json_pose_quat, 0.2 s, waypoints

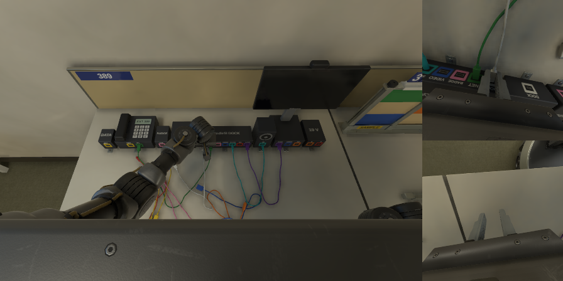R 195 -530 73, 0 0 -100, -17 99 0, 30. L 536 36 42, 17 0 -98, -1 100 0, 12. Base. Head 0 60. Camera 117 0 829, 50 0 -87, 0 -100 0
{"right": {"position": [0.195, -0.530, 0.073], "rotation": [0.002, 0.086, -0.996, 0.001], "gripper": 0.030}, "left": {"position": [0.536, 0.036, 0.042], "rotation": [0.088, -0.004, 0.996, 0.002], "gripper": 0.012}, "base": [0.000, 0.000, 0.000], "head": [0.001, 1.046]}

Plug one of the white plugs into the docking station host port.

{"left": {"position": [0.534, 0.036, 0.042], "gripper": 0.027}, "head": [0.000, 1.044]}
